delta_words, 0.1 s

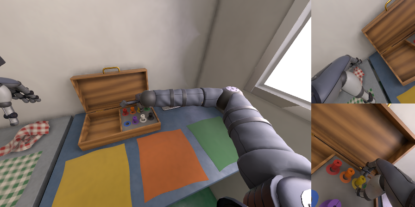R -95 401 488, -10 96 25, -32 -27 91, 38, tips 15 20 124, 23 73 126, 7 73 126, -10 41 65, -21 39 59. L -423 219 259, 0 100 0, 34 0 -94, 96, tips 15 12 123, 21 -106 124, 4 -106 125, -13 -107 122, -28 -104 102. Base. Head -20 37. Camera 474, 0 61 80, 100 0 0

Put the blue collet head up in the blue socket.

R up 3 close 1t501501500i500499500m500499500r500500501l501500500 Lt500500500i500500500m500500500 B500500500
